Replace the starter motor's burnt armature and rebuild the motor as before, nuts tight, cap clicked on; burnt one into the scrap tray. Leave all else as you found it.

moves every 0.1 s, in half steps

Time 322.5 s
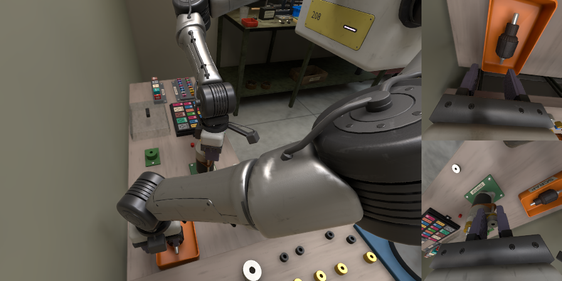C544 R503611347500600500483500402021e486537422 L474627293500600500597500524051e537532276

R495500489500598500500
R493500490500614500500e506520500
R491500490500616500500e506518500
R490500493500614500500e507520502
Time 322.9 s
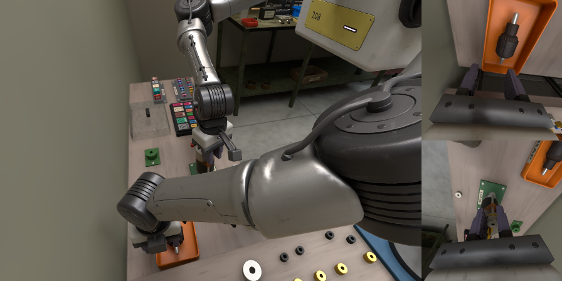C544 R502611345500600500417500444021e487541422 L474627293500600500597500524051e537532276

R488500495500614500500e507522504
R487500499500616500500e507522509
R488500501500616500500e507526510
R488500503500616500500e506524513
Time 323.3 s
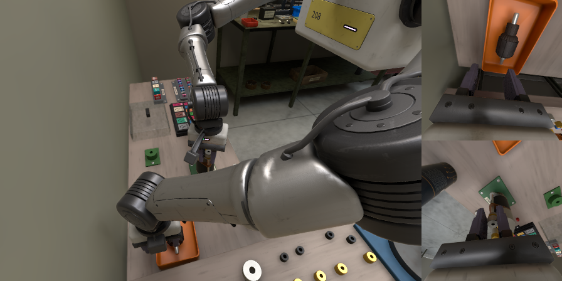C544 R499611345500600500404500528021e489547424 L474627293500600500597500524051e537532276

R489500505500608500510e506522513
R495500504500570500507e504514507
R498500501500522500500
R505500496500460500500
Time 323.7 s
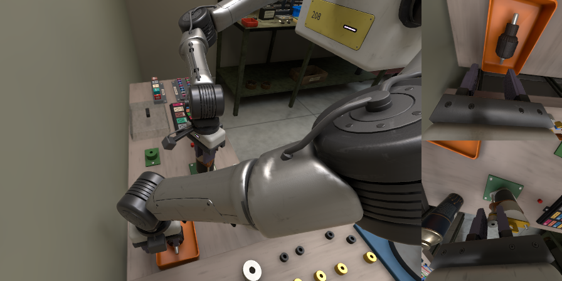C544 R498611345500600500431500572024e490550425 L474627293500600500597500524051e537532276

R509500493500408500500
R511500495500388500500
R512500499500386500500e492472492
R513498501500384500500e492470492
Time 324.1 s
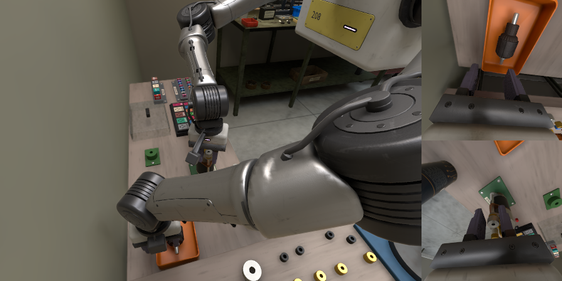C544 R500611344500600500400500504028e488545423 L474627293500600500597500524051e537532276

R511498503500384500500e492474494
R512500505500384500500e493478496
R510500507500384500500e493478498
R509500510500386500500e494478500
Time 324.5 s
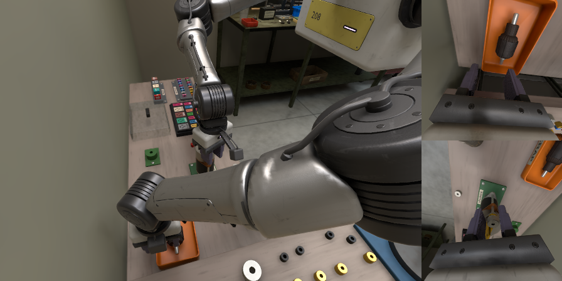C544 R502611345500600500426500433028e487540422 L474627293500600500597500524051e537532276

R505500509500394500472e494478500
R502500508500430500500
R501500502500478500500
R499500496500540500500
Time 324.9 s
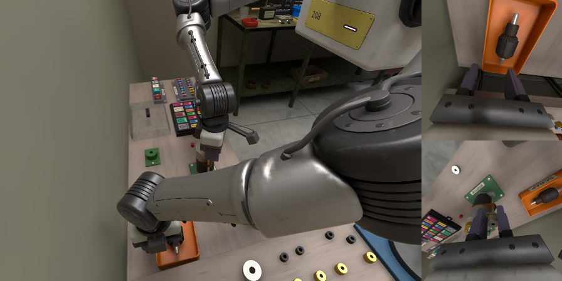C544 R503611347500600500480500402022e486537422 L474627293500600500597500524051e537532276

R495500491500590500500
R493500490500612500500
R491500490500616500500e508522498
R490500493499616498500e506518500
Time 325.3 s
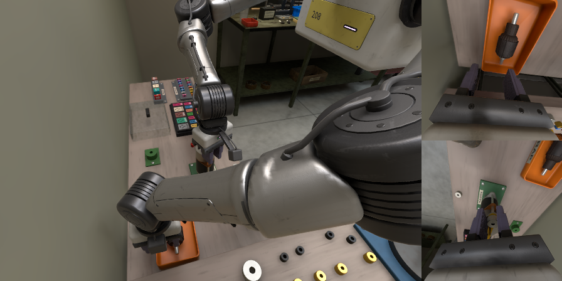C544 R502611345500600500424500435021e487542422 L474627293500600500597500524051e537532276

R488500495499616498500e505520505
R487500499499616498500e506522507
R488500501500616500500e507524509
R488500503499616498500e506524513
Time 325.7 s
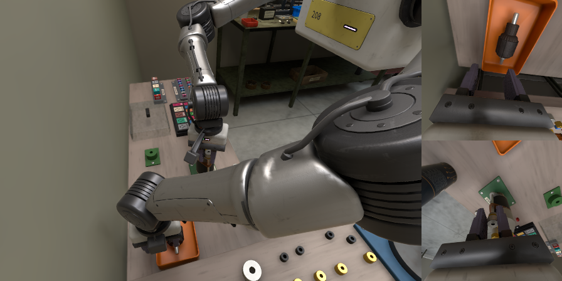C544 R499611345500600500404500528021e489546423 L474627293500600500597500524051e537532276

R491500505499608498510
R495500504500570500507
R498500501500520500500
R505500496500460500500
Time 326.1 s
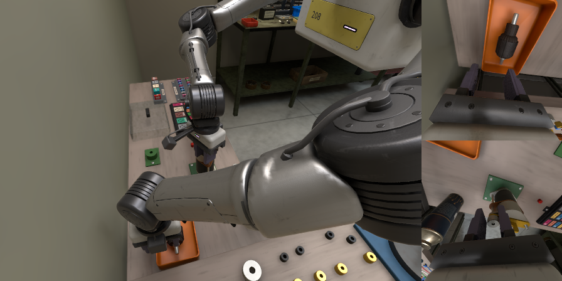C544 R498611345500600500431500572031e490550425 L474627293500600500597500524051e537532276

R509500495500410500500
R511500495499388498500e492474488
R512500497500384500500e492472488
R513500501500384500500e493474491
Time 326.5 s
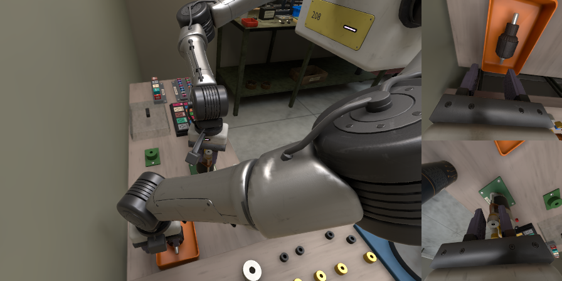C544 R500611344500600500400500504028e488545423 L474627293500600500597500524051e537532276

R513500503500384500500e494476493
R510500506500386500500e493478496
R510500507500386500500e493480498
R509500510500384500500e493478498
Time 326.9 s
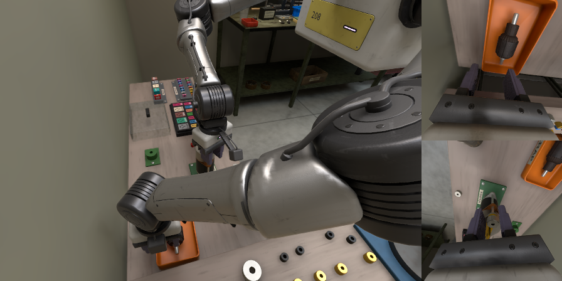C544 R502611345500600500426500433028e487540422 L474627293500600500597500524051e537532276

R505498509500392500472e494478500
R502500508500430500500e496486499
R501500502500478500500
R499500496500540500500
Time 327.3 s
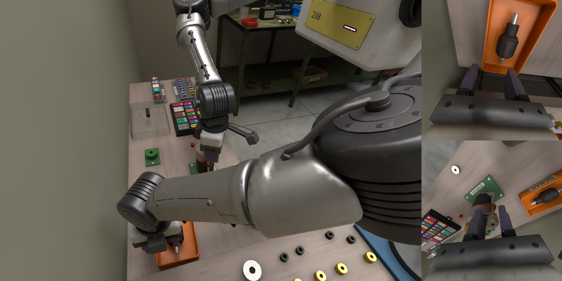C544 R503611347500600500480500402028e486537422 L474627293500600500597500524051e537532276

R495500491500590500500
R493500490500612500500
R491500490500616500500e506520500
R490500493500616500500e506518500
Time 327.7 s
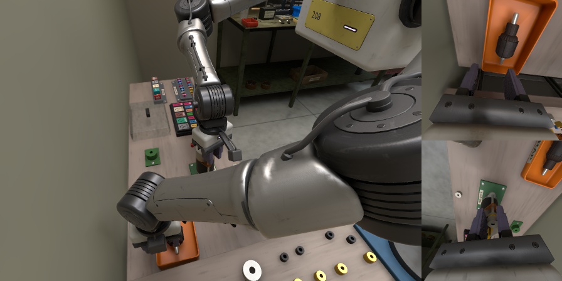C544 R502611345500600500417500444021e487541422 L474627293500600500597500524051e537532276

R488500495500616500500e507522504
R487500497500616500500e507524509
R488500501500616500500e506524513
R488500503500616500500e506524513
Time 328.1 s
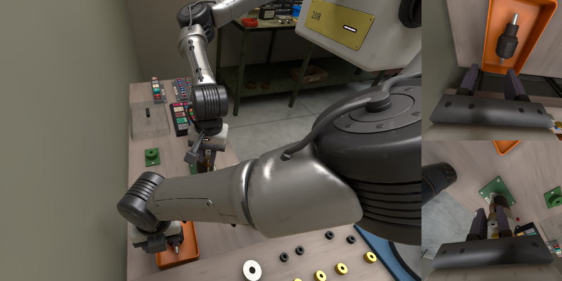C544 R499611345500600500404500529021e489546423 L474627293500600500597500524051e537532276

R491500505500606500510e506522513
R495500504500570500507e505514509
R498500501500522500500
R505500496500460500500
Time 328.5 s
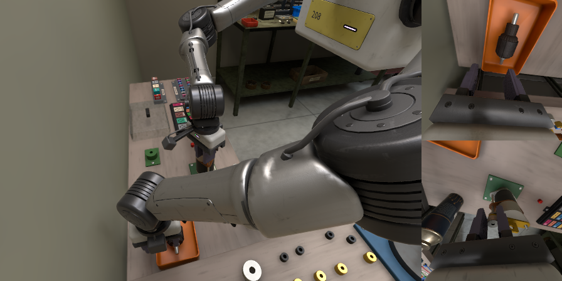C544 R498611345500600500431500572021e490550425 L474627293500600500597500524051e537532276

R509500493500410500500
R511500495500388500500e492474488
R512500497500384500500e491470490
R513500501500384500500e493474490
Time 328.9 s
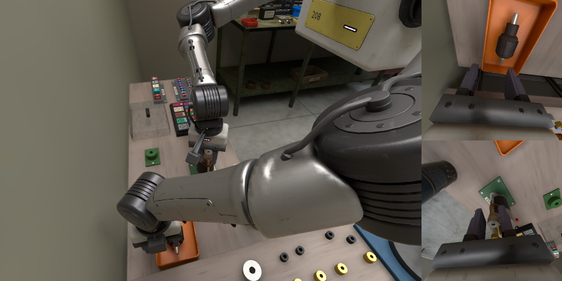C544 R500611344500600500400500504028e488545423 L474627293500600500597500524051e537532276

R513500503500384500500e494478493
R512500505500384500500e493478498
R510500507500384500500e493478498
R507500510500386500500e493478498
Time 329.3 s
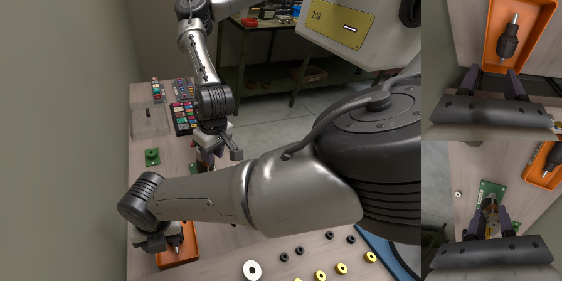C544 R503611346500600500434500425028e487540422 L474627293500600500597500524051e537532276

R505498509500392500472e494480500
R502500508500428500500e496486499
R501500504500470500500
hold
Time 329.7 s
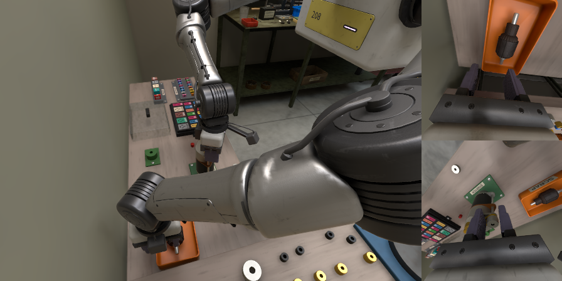C544 R503611347500600500482500402026e486537422 L474627293500600500597500524051e537532276

hold
R499500498500500500500
hold
hold
hold
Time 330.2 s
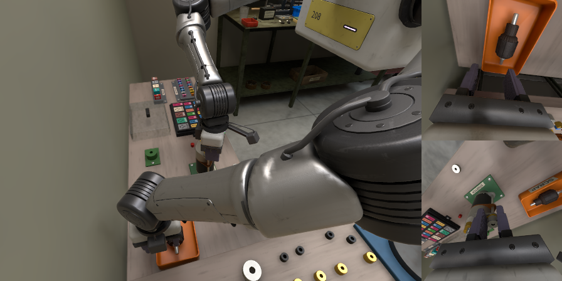C544 R503611347500600500483500402021e486537422 L474627293500600500597500524051e537532276

R498500494500550500500
R495500489500600500500
R492500488500616500500
R489500491500616500500e506520500
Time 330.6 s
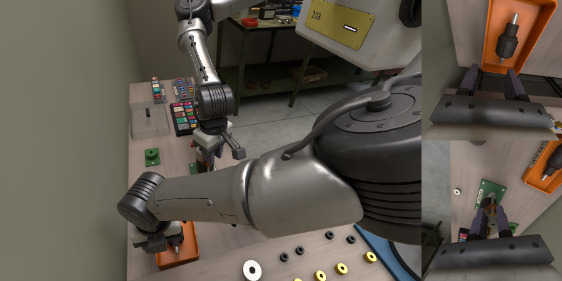C544 R502611345500600500423500436021e487541422 L474627293500600500597500524051e537532276

R488500493500616500500e505516503
R486500496500618500500e505520505
R487500499500618500500e507522509
R488500501500616500500e507524510
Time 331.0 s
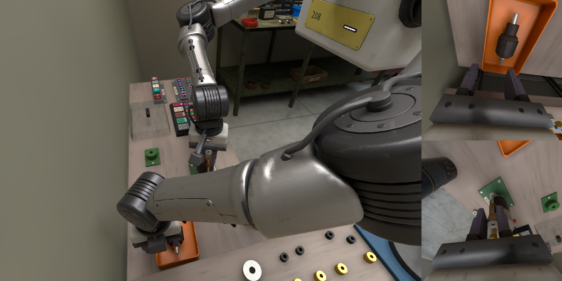C544 R499611344500600500402500520021e488545423 L474627293500600500597500524051e537532276

R489500505500618500500e506524513
R490500507500610500500e506524515
R495500505500568500500e503514510
hold
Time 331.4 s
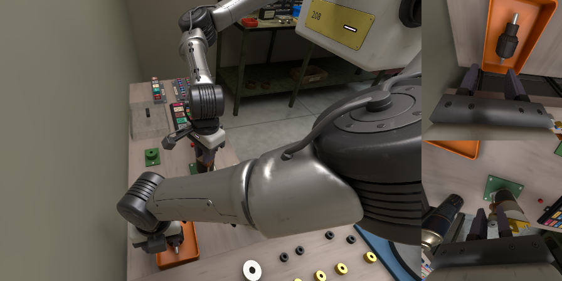C544 R498611346500600500433500574021e489549425 L474627293500600500597500524051e537532276

R500500500
R500500500500500500500
R500500500500500500510
R500500500500500500507
hold
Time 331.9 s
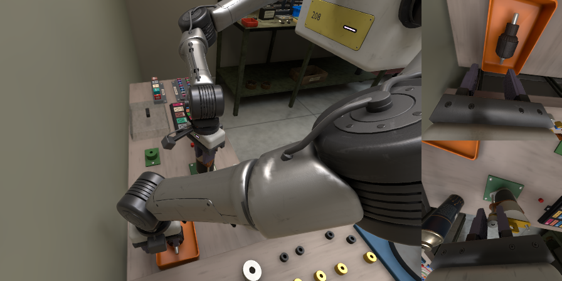C544 R498611346500600500433500574021e489549425 L474627293500600500597500524051e537532276

hold
hold
hold
R502500499500492500500
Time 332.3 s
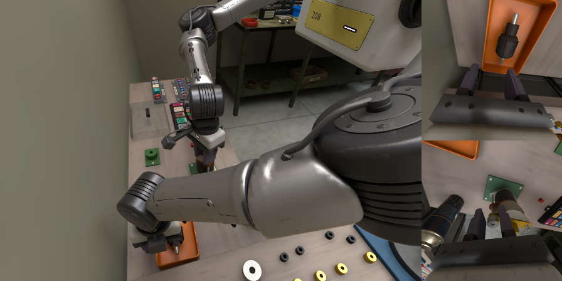C544 R498611346500600500433500574028e489549425 L474627293500600500597500524051e537532276

R505498496500458500500
R509498493500420500500
R509500495500402500500
R510500497500398500500e493476491
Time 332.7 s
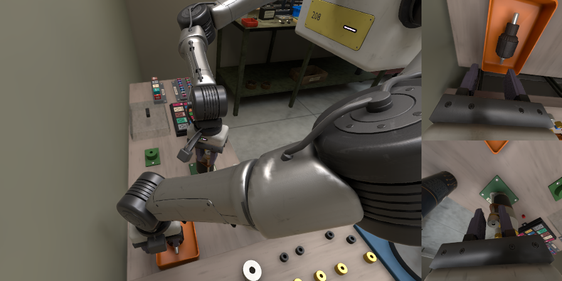C544 R500611345500600500403500523028e489547424 L474627293500600500597500524051e537532276

R510500499500398500500e493474491
R511500501500400500500e494478493
R511500503500400500500e495480495
R510500506500400500500e493478498
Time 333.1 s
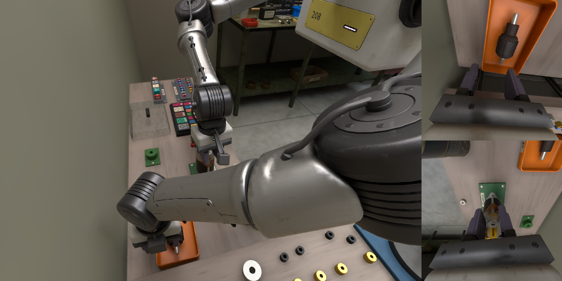C544 R502611345500600500414500449028e487542422 L474627293500600500597500524051e537532276

R508500508500398500500
R507500509500406500472
R504498505500442500500
hold
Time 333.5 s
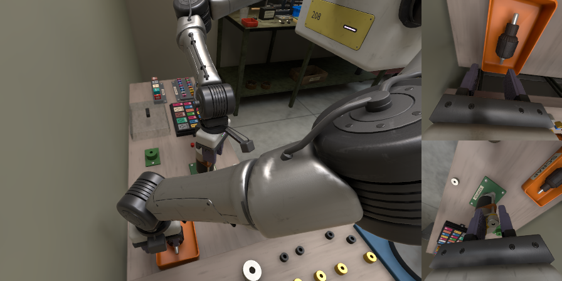C544 R503611346500600500454500411024e486539422 L474627293500600500597500524051e537532276

hold
hold
hold
R500500500500508500500
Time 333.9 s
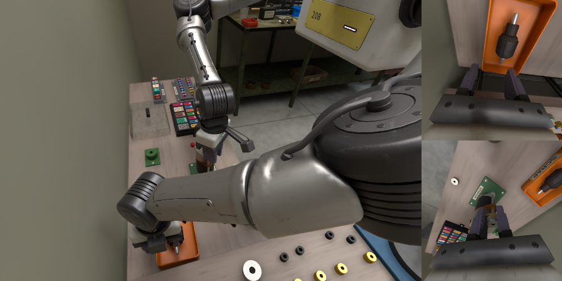C544 R503611346500600500453500412021e486539422 L474627293500600500597500524051e537532276

R497500497500542500500
R494500493500580500500
R492500492500598500500e506516500
R490500494500600500500e504514501
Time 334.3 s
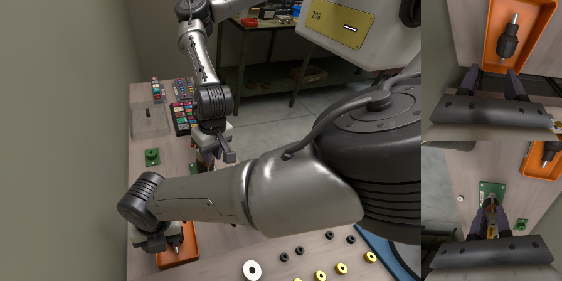C544 R502611345500600500411500454021e487541422 L474627293500600500597500524051e537532276

R491500496500602500500e505518505
R489500499500602500500e506520507
R490500501499600498500e505520509
R488500503499600498500e504520513
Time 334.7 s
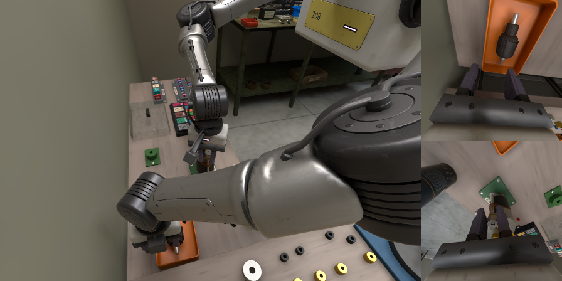C544 R499611345500600500404500528021e488546423 L474627293500600500597500524051e537532276

R491500505500602500500e505522511
R491500507500594500510e506520513
R495500504500558500507e504512505
hold
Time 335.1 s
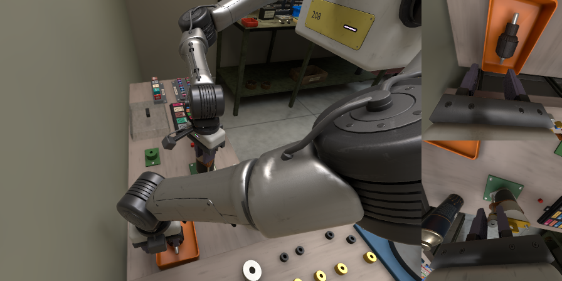C544 R498611346500600500433500574021e489549425 L474627293500600500597500524051e537532276

R500500500
R500500500500500500500
hold
R502502499500492500500
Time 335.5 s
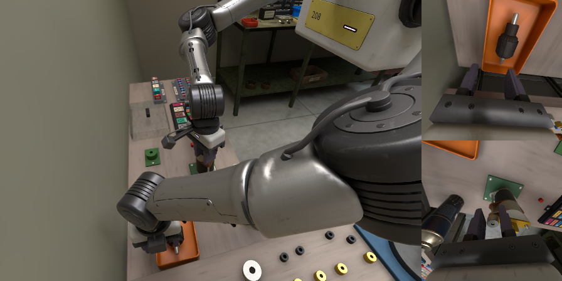C544 R498611346500600500433500574028e489549425 L474627293500600500597500524051e537532276

R505502496500456500500
R507500494500420500500
R509498495500402500500
R510498497500400500500e493474490
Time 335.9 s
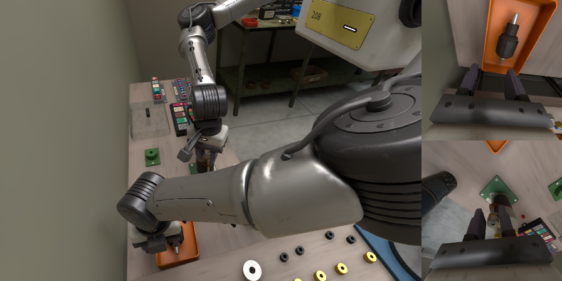C544 R499611345500600500403500523028e489547424 L474627293500600500597500524051e537532276

R512500499500400500500e493474490
R511500501500398500500e494478493
R511500503500398500500e495480495
R510500506500400500500e495480495
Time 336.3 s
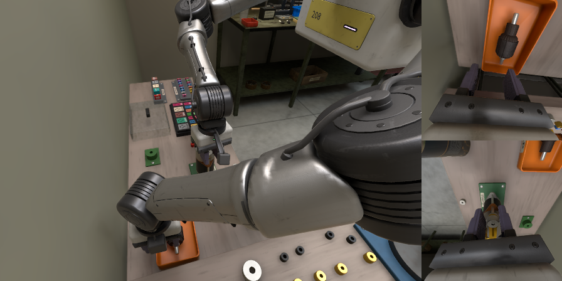C544 R501611345500600500410500457028e487542422 L474627293500600500597500524051e537532276

R508500508500400500500e493482498
R507500509500406500472e494482500
R504498505500442500500
R502500501500480500500
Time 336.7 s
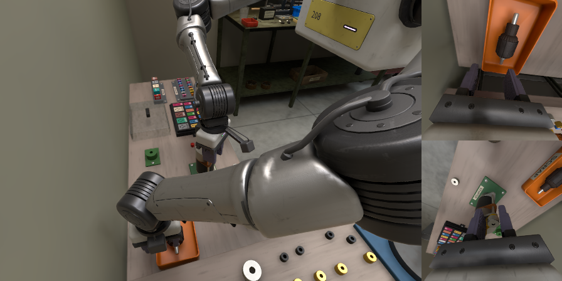C544 R503611346500600500454500411028e486538422 L474627293500600500597500524051e537532276

R500500500
hold
hold
R500500500500508500500
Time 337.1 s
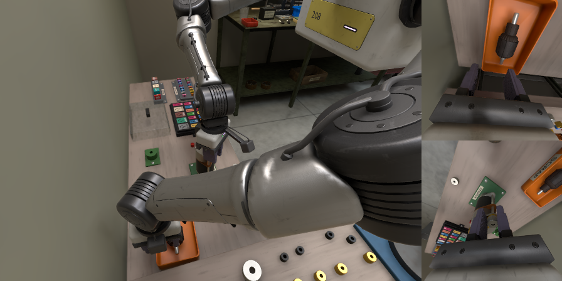C544 R503611346500600500453500412021e486538422 L474627293500600500597500524051e537532276

R497500497500544500500
R494500493500582500500
R492500494500598500500
R490500494500600500500e505516503
